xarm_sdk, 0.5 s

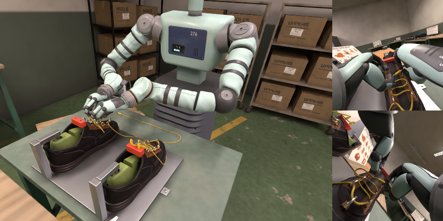R 571 -144 120, 72 6 -69, 66 21 72, 0, tips 15 32 90, 16 44 91, 6 37 56. L 565 -107 124, 40 -55 -73, -91 -13 -39, 5, tips 14 -27 90, 15 -53 92, 6 -37 62. Base. Camera 927 361 491, -76 -41 -50, -50 86 6
right.set_servo_cartesian([571.4, -143.8, 120.5, 133.8, 6.5, 100.9])
right.set_gripper_position(0)
right.move_thumb(14.5, 32.2, 89.7)
right.move_index(15.8, 44.2, 91.2)
right.move_middle(5.7, 36.6, 56.1)
left.set_servo_cartesian([564.9, -107.3, 124.1, -151.7, -33.5, -98.7])
left.set_gripper_position(58)
left.move_thumb(14.4, -26.7, 90.3)
left.move_index(14.8, -52.7, 91.5)
left.move_middle(5.5, -36.7, 62.1)
base.move(0.0, 0.0, 0.0)

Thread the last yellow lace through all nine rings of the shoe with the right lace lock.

right.set_servo_cartesian([571.8, -149.1, 123.1, 131.6, 7.9, 103.6])
right.set_gripper_position(1)
right.move_thumb(14.8, 34.0, 88.8)
right.move_index(15.9, 42.9, 90.6)
right.move_middle(5.6, 36.6, 56.6)
left.set_servo_cartesian([563.4, -114.2, 125.8, -148.5, -34.4, -100.5])
left.set_gripper_position(55)
left.move_thumb(14.3, -26.8, 90.3)
left.move_index(14.7, -52.5, 91.5)
left.move_middle(5.5, -37.5, 61.6)
base.move(-0.1, 0.1, 0.0)
